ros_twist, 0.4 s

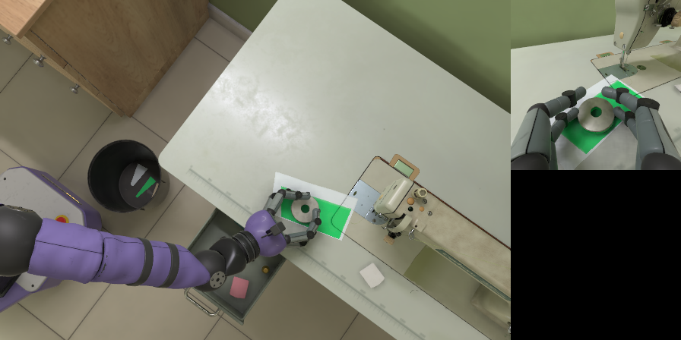R 510 -676 786, 84 -35 -40, -38 -92 0, 21, tips 18 -21 144, 18 16 143, -18 35 146, -18 -35 146. Camera 410 -615 1742, 10 8 -99, 59 -81 0

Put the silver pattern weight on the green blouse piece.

twist: {linear: {x: 0.002, y: 0.001, z: 0.004}, angular: {x: 0.00, y: 0.00, z: 0.00}}
gripper: {position: 0.003}
thumb: {thumb_x: 0.000, thumb_y: 0.024, thumb_z: -0.006}
index: {index_x: 0.000, index_y: -0.022, index_z: -0.005}
middle: {middle_x: 0.000, middle_y: -0.024, middle_z: -0.007}
ring: {ring_x: 0.000, ring_y: 0.025, ring_z: -0.007}
